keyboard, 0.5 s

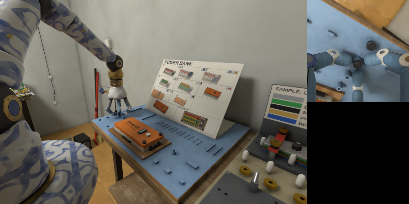R -173 305 684, 0 100 0, 76 0 66, 23, tips 0 -19 132, 17 10 133, -17 9 132. Base. Camera 1184, 0 33 94, 100 1 0

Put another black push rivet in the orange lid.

> f1 x11 thumb 0 6 0 index -5 -3 0 middle 4 -2 0
